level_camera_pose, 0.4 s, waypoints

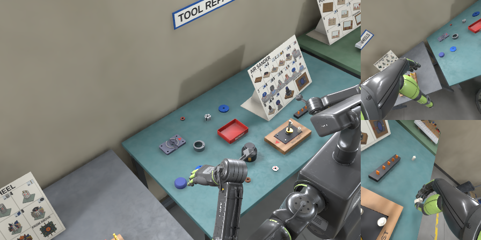R 560 1331 1287, 0 100 1, 81 -1 59, 8, tips 16 35 125, 24 58 125, 6 57 126, -10 43 56, -22 42 51. L 4 1018 722, 0 100 0, 71 0 -71, 96, tips 15 12 123, 21 -106 124, 4 -106 125, -13 -107 122, -28 -104 102. Base. Camera 2266, -7 69 72, 100 10 0
R640833572500600501581499559008t500500500i500500500m500500500r500500500l500500500 L501754431500600500571500429096t500500500i500500500m500500500r500500500l500500500 B500500500

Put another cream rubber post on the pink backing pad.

R620821570500600500595500532000t500511497i499495498m500494497 L501755431500600500571500429096
